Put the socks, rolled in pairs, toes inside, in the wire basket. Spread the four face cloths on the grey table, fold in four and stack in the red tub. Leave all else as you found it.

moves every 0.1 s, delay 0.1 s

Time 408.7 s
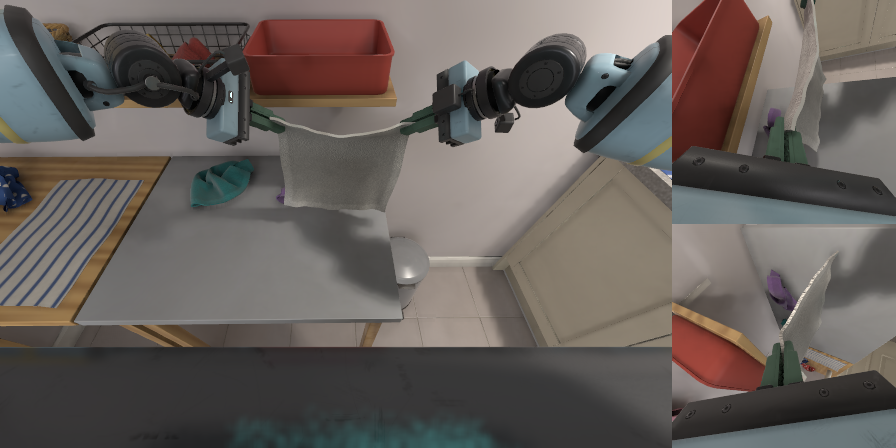C552 R537570364439564546500558419003e624541284 L477570364562564546499558419003e386525288 E500552

R500527492502500500500 L500527492
R500526485502500500500 L500526485502500500500
R500524481502500500500 L500524480502500500500
R500524477502500500500 L500524477502500500500
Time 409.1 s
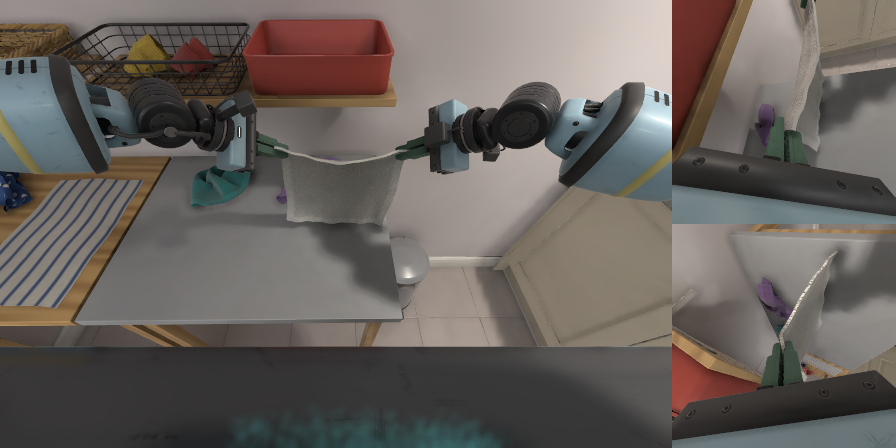C552 R536583361439563547500560420003e626547282 L477583361562564546499559420003e385528288 E500552

R500525474503499500500e511508487 L500525475502500500500e486528492
R500523475503500501500e511508487 L500524474503500499500e483540489
R500523475502500500500 L500523475503500499500e485543487
R500522475503500500500 L500521477504500500500e488541486
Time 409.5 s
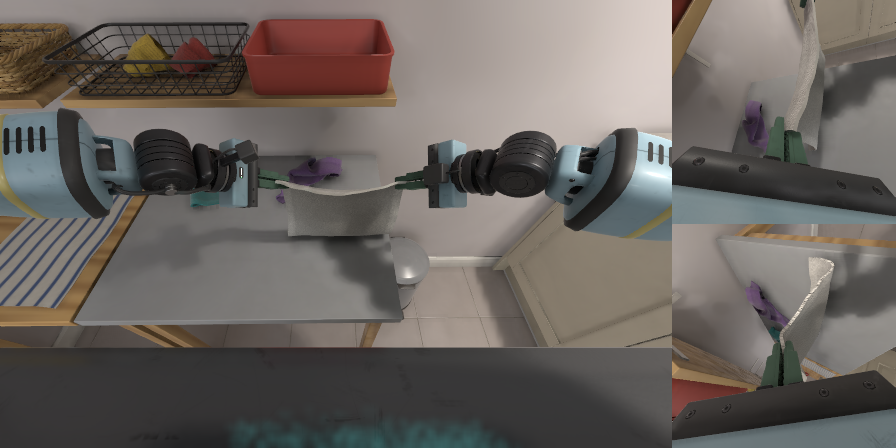C552 R536593350439561550499563422003e631550276 L477593349562562549500562422003e379538284 E500552

R500523477503500500500 L500522478504500500500e491539484
R500523477503500500500 L500523477503500500500e492538483
R500522476504500500500 L500522477504500500500e493537481
R500524475503500501500 L500524476504500500500e495537479
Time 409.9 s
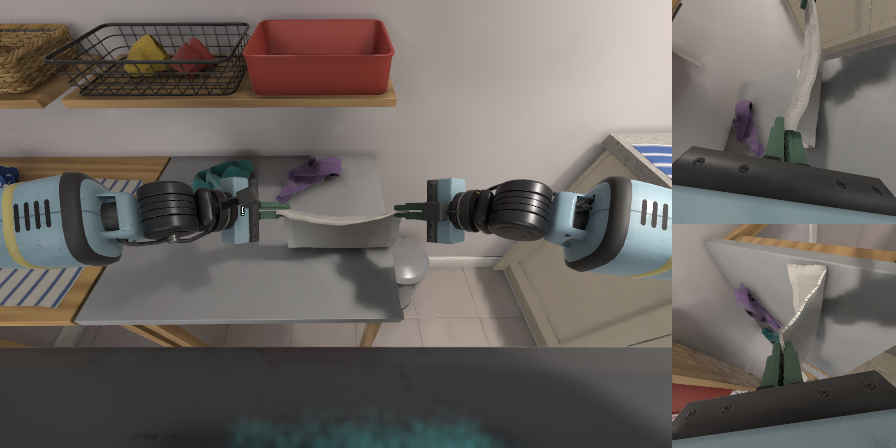C552 R536603339439559553500567425003e634557271 L477603339562559552500566425003e375556278 E500552

R500519477504500501500 L500521476504500500500e496534477
R500520477504500500500 L500522476504500500500e497532476
R501521478504500500500 L500522478504500499500e498531475
R500518481504500500500 L500518481504500499500e499527476
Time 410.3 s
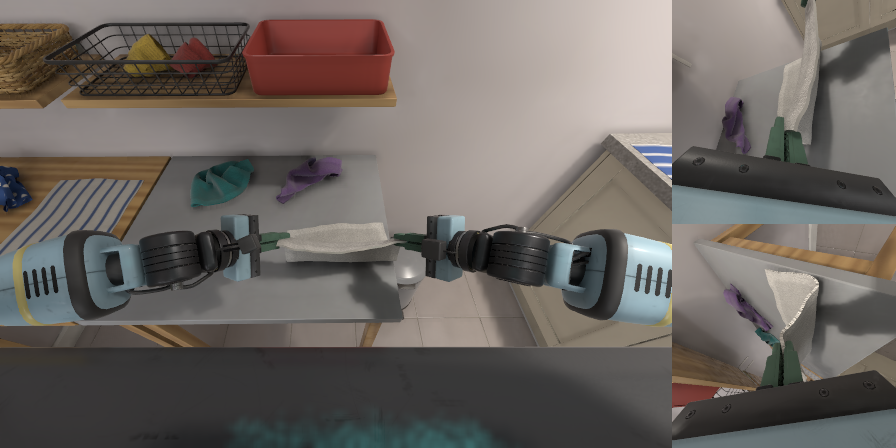C552 R536614328439556556499570429003e636565263 L477613328562556555499571429003e373571268 E500552

R500516483504500500500 L500517482503500500500e501527475
R500514484504500500500 L501515484503500500500e504531470
R500515485503500500500 L501514485503500500500e508536464
R500514486503500500500 L500514486503499500500e511536460
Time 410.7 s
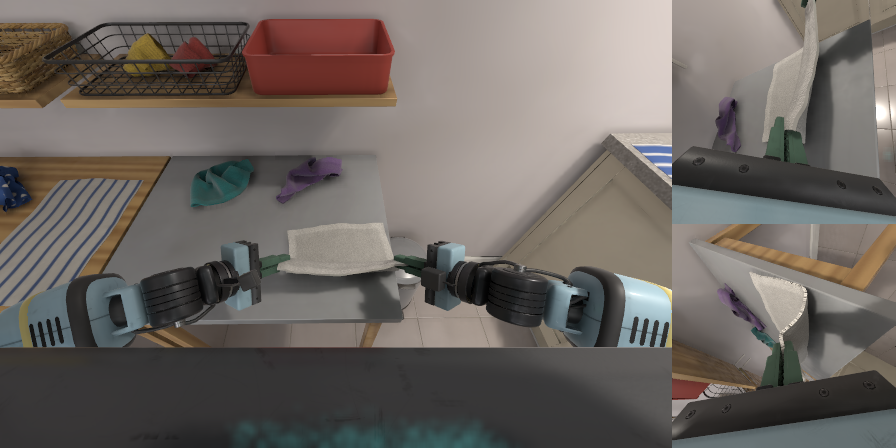C552 R536621320439553559500574433003e637572256 L477621320562553558500574433003e373584256 E500552

R500514486503500500500 L499516486504499500500e513534458
R501515484504500500500 L499517484505499500500e517532452
R501518482505500500500 L499519482504499500500e520530449
R500514486504501501500 L500515485503500500500e517521459
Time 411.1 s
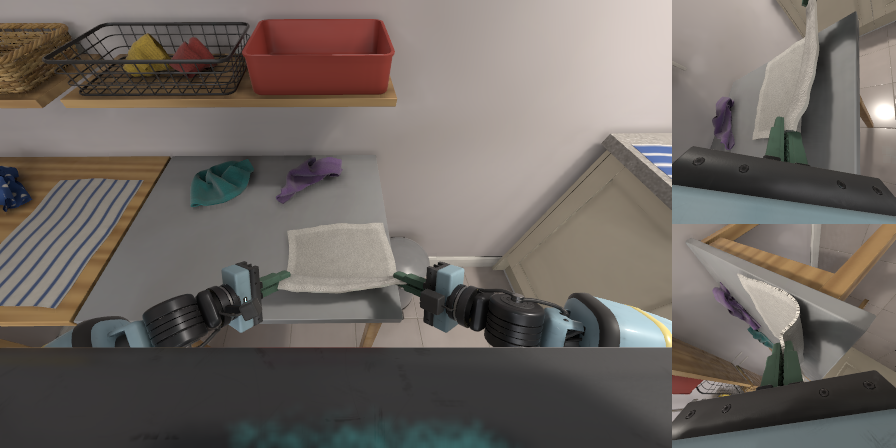C552 R536628313439550561500577436003e637577250 L477628314562549561500578437003e379599237 E500552

R500511490502501501500 L500512489502500500500e512513472
R500505496501500500500 Le506505487
L500502499
hold
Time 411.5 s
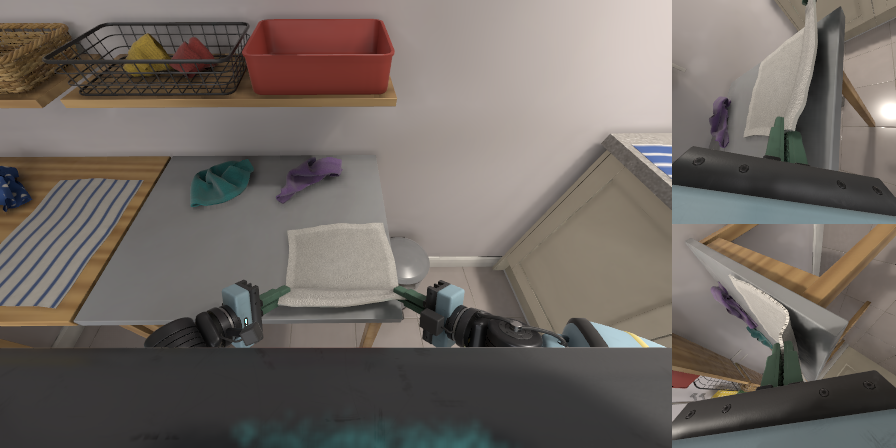C552 R536632309439547563499580440003e636581245 L477632309562547563500580440003e384605225 E500552

hold
hold
hold
hold
R500502498501500500500 L500501498501500501500
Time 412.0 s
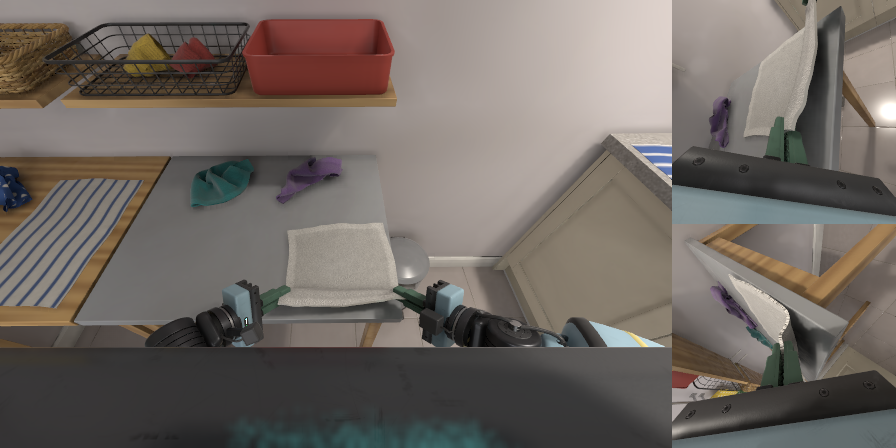C552 R536633309439547563500580440003e636582245 L477633309562547562500580440003e384605224 E500552

R500504496502500500500 L500504496502500501500e505504489
R500506493503500500500 L500506494503500500500e509506482
R500507492503500500500 L500508492503500500500e511507478
R500508491503500500500 L500509491503499500500e511506477
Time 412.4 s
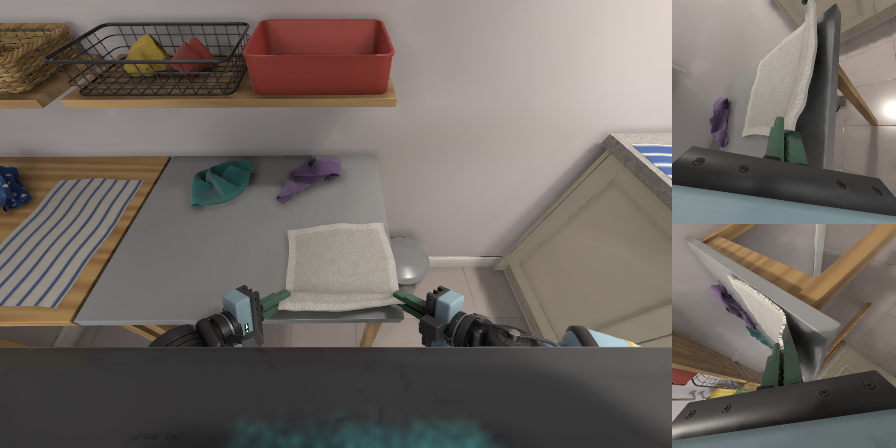C552 R536635307439546564500581442003e636583243 L477635307562546564499581442003e386606220 E500552

R500509491504500500500 L500509491503499500500e510504479
R500507493 L500507493503500500500e508502484
R501505495502500500500 L499505496502500500500e505501489
R500502498 L499503498
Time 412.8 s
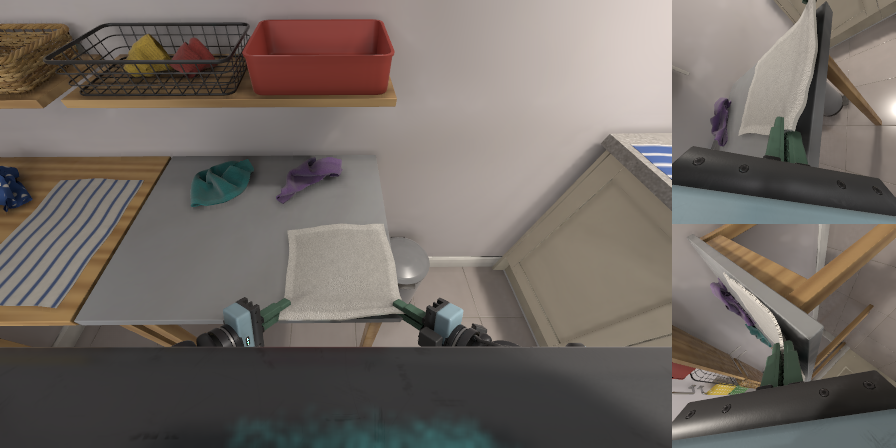C552 R536638303438543566500584445003e635586238 L477638304562543566500584445003e390608212 E500552

hold
R500500500
hold
R500500500500500500510 L500499500501500500510
R500499500500500500506 L500499501501500500506
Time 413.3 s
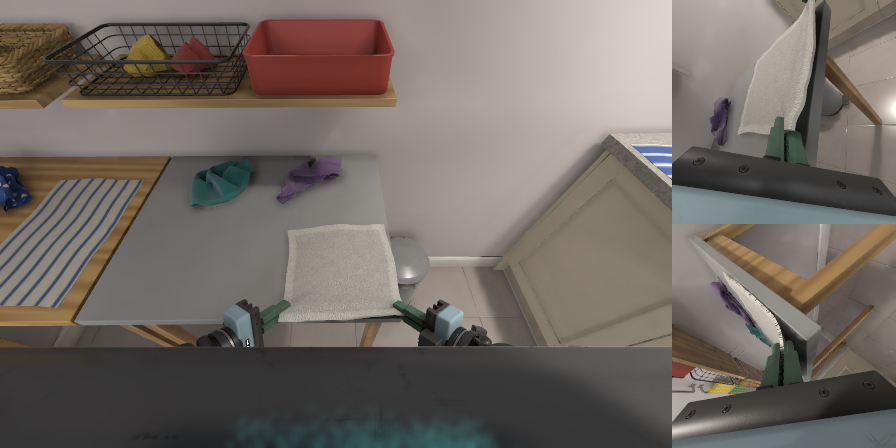C552 R536639303438543566500584446003e635587237 L477639303562543566500584445003e391608210 E500552

R500498501500500500510 L501498501500500500507e503502499
R500498502 L501497502e504503498
R500497502500501500515 L500497502500500500508e504503498
R500497502 L500498501e504502498
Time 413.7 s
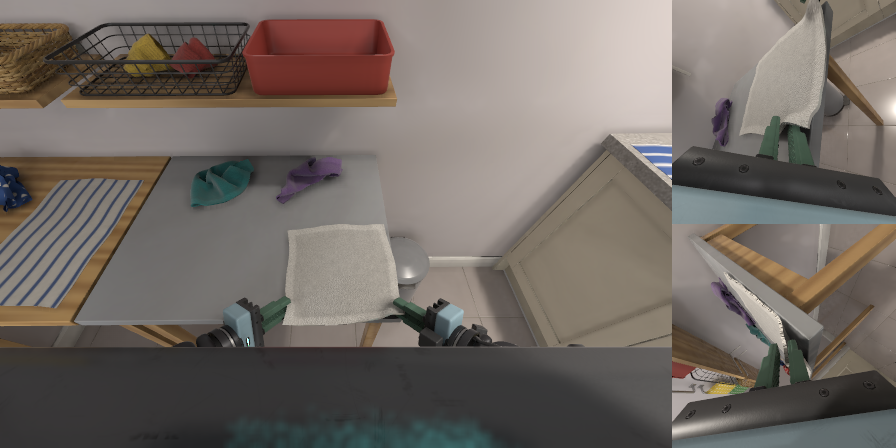C552 R536638304439543566500584446018e635586237 L477638304562543566500584446018e392609210 E500552

R500497500500500499503 L500498500500500500503e504502496
R501498497 L499498497e503500493
R501499493 L499499492e502499489
R501498489 L498498489e502497486
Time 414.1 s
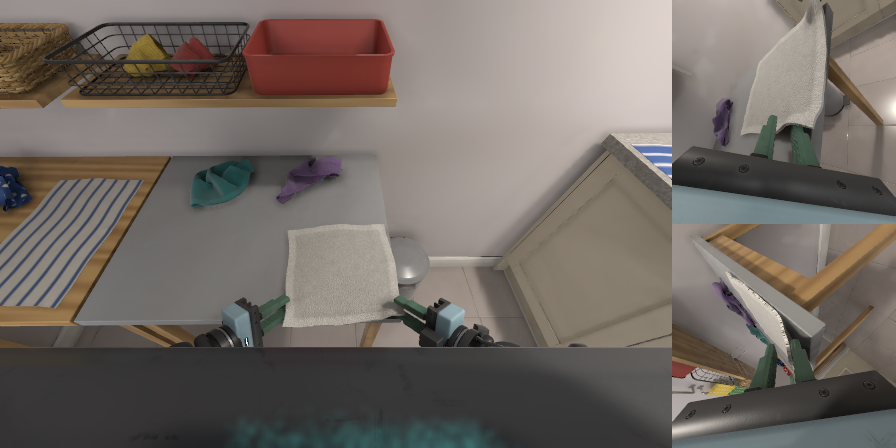C552 R536637303439543566500584446021e636586238 L477637303562543566500584446021e393610208 E500552

R502498487500500501505 L497499487500500500505e502496484
R502499488 L498499488e502496484
R500500488500500500505 L499500489500500500505e502496486
R500500491 L499500492e503497488
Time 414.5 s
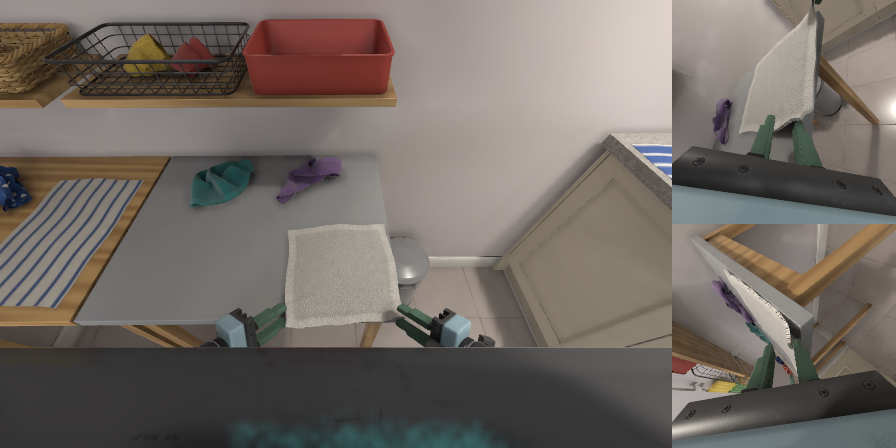C552 R537636297439543566500584446031e637585234 L476636298562543566500584446031e394608201 E500552

R501502494500500500506 L499502494500500500506e504499490
R501503496 L500503495e504500492
R500504497500500500506 L500504496500500500506e504500493
R500504497 L500504498e505500494
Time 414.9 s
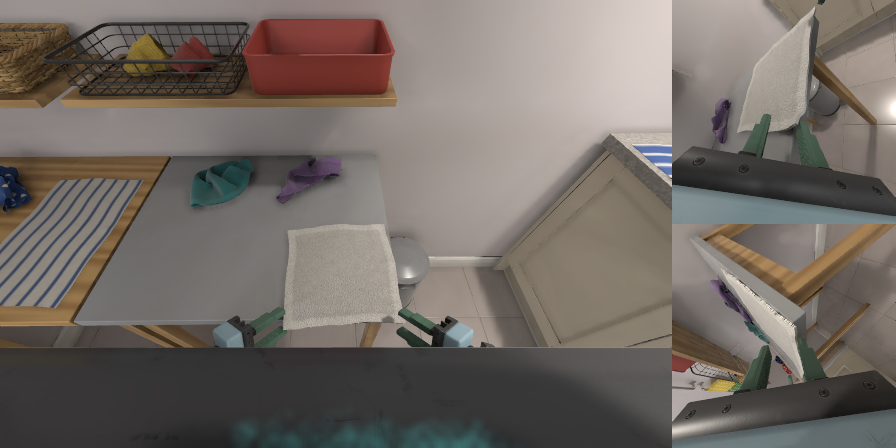C552 R537637295439543566500584446042e637584232 L476637295562543566500584446042e396607197 E500552

R500503498 L500504498e504500496
Le502500497
R500501500
hold
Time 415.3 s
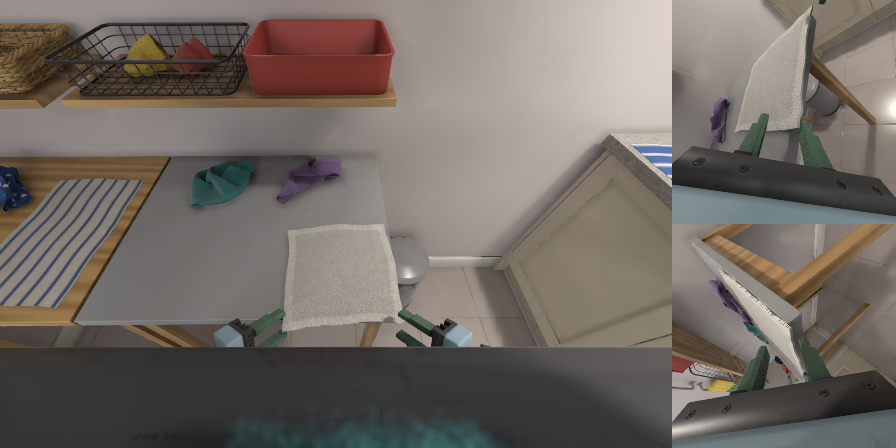C552 R537638294439543566500584446043e637585231 L475638294562543566500584446043e397607195 E500552

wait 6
R499501501500500500504 L501500501
R497501502500500500507 L502500502e507504498
R496502503 L503500503e510505498
R495504505500500500504 L504500503e510505499
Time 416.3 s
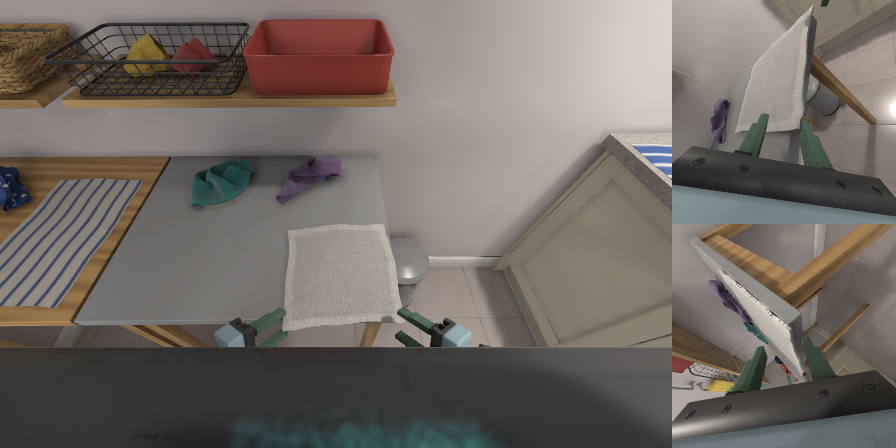C552 R537639294439543566500584446050e636586232 L476638295562543566500584446043e399608195 E500552

R494505506 L503500503e510505499
R494506505499500500503 L502501503499500500492e509504498
R495505505 Le507503498
R496505505500500500503 L500499501500500500487
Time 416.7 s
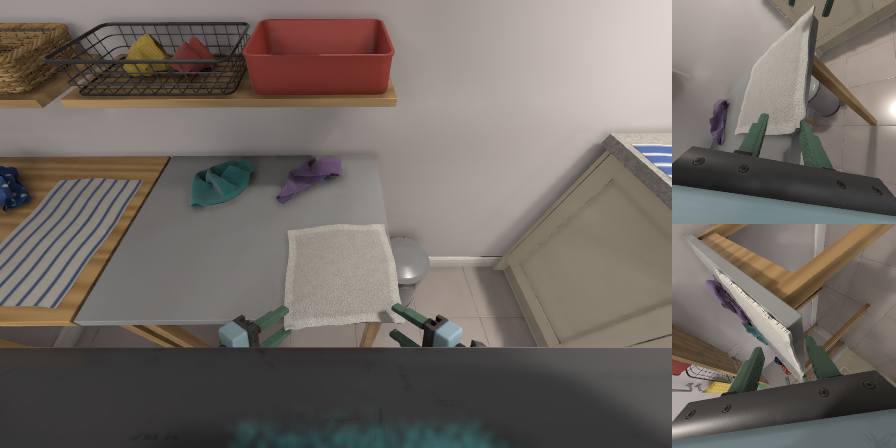C552 R534641297439543566500584445057e634589234 L477638296562543566500584445039e403610194 E500552

R497506503
R498504502 L500499500500500500491
R499505500
R500506500 L500499500500500500492
